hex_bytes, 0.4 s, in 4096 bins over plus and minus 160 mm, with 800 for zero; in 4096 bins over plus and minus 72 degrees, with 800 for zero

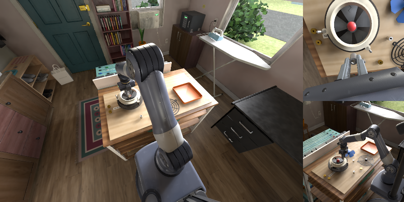R -173 577 520, -1 100 -1, 87 1 50, 19. Base. Head -22 52. Camera 796, 0 79 62, 100 0 0

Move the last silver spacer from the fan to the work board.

45EB3C8297FB8068C9DC4800800800800800
